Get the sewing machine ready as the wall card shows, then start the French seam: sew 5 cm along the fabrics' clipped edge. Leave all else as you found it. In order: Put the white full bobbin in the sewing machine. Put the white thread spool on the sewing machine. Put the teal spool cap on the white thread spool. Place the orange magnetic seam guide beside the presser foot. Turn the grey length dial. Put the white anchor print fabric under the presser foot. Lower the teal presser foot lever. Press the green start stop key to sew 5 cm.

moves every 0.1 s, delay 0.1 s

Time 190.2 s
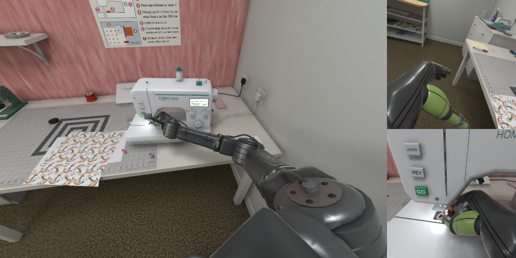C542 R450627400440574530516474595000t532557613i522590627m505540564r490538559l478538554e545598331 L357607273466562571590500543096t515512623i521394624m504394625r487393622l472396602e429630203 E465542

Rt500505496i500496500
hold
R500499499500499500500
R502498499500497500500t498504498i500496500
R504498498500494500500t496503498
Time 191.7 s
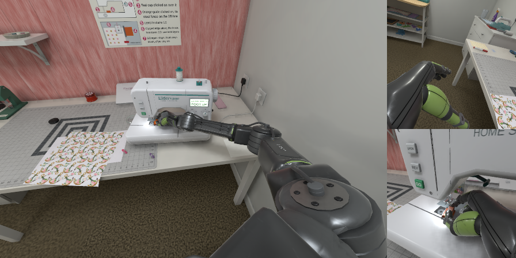C542 R454627399433573507482474595000t528558611i522589627m505540564r490538559l478538554e557587335 L357607273466562571590500543096t515512623i521394624m504394625r487393622l472396602e429630203 E465542

R499499499500502500500
R499499500500505500500
R497499501500509499500
R496499502500512499500
R497499504500511500500
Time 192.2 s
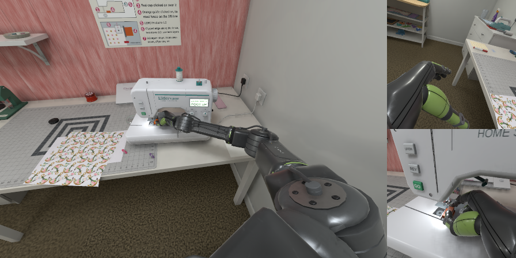C542 R453627400434574514492475596000t528557612i522590627m505540564r490538559l478538554e555590334 L356607273466562571590500543096t515512623i521394624m504394625r487393622l472396602e429630203 E465542

R498499505500508500500
R499499504500505500500
R500499502500503500500
hold
R500499500
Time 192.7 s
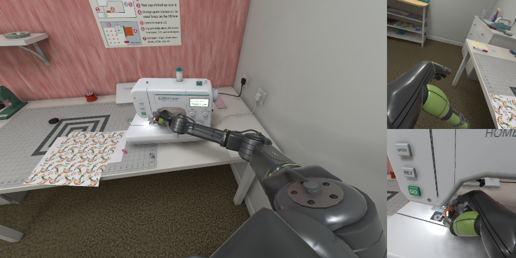C542 R453627402436574521503475597000t528557612i522590627m505540564r490538559l478538554e551594333 L357607273466562571590500543096t515512623i521394624m504394625r487393622l472396602e429630203 E465542

hold
hold
R500499501
R500499504
R500499508
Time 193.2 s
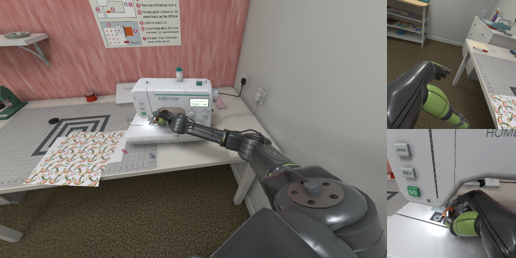C542 R452627403436574521503475597000t528557612i522590627m505540564r490538559l478538554e550594333 L357607273466562571590500543096t515512623i521394624m504394625r487393622l472396602e429630203 E465542

R500499510
R500499510
R500499508
R500500504
R500500502
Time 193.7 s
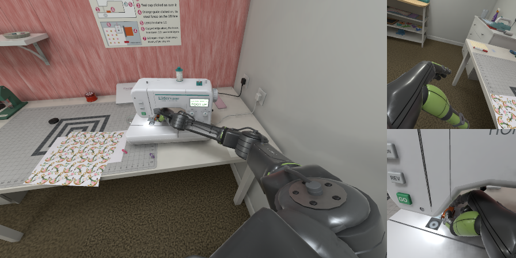C542 R452627408436574521502475597000t528557612i522590627m505540564r490538559l478538554e548593334 L357607273466562571590500543096t515512623i521394624m504394625r487393622l472396602e429630203 E465542

hold
hold
R500499500
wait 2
R500501499
R500502499
R500503499
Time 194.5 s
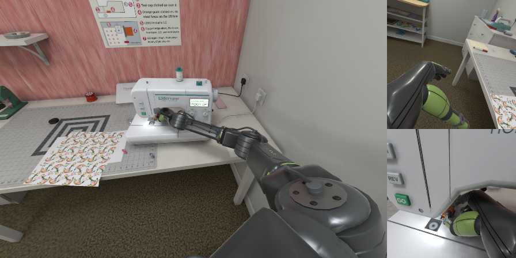C542 R452627409436574521503475597000t528558611i522590627m505540564r490538559l478538554e547593334 L357607273466562571590500543096t515512623i521394624m504394625r487393622l472396602e429630203 E465542

R500504499
R500504499
hold
hold
R500502499
R500500499
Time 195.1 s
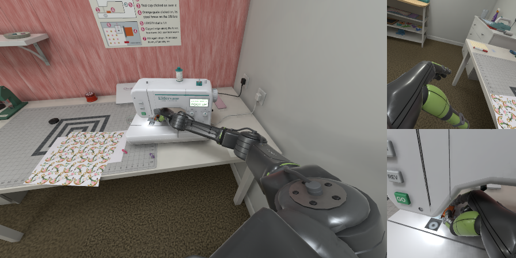C542 R452627409436574522503474597000t529558611i522591627m505540564r490538559l478538554e547593334 L356607273466562571590500543096t515512623i521394624m504394625r487393622l472396602e429630203 E465542

R501498498
R502497497
R502497497t498503498
R502497496t497503498
Rt496503498
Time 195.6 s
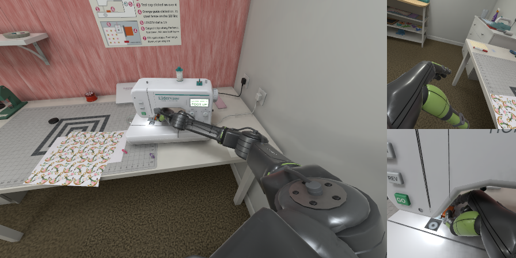C542 R453627408436574521503475597000t528559611i522591627m505540564r490538559l478538554e548593334 L357607273466562571590500543096t515512623i521394624m504394625r487393622l472396602e429630202 E465542

Rt496502499
Rt496502499
Ri499490501
Rt497494505i500500501
Rt497490508i499502500
Rt498486509i499505499
Rt500494504i498508498
